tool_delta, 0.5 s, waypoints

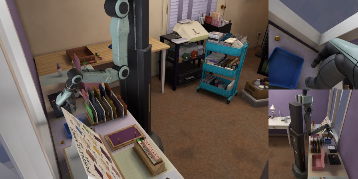R -437 763 1015, 14 96 22, -96 19 -21, 17, tips 19 31 149, 20 82 150, 8 52 89, -14 48 79. Base. Camera 888, -2 52 85, 100 4 0

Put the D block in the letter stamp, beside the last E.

R325601498491497502501t500500500i499500500m500500500r500500500
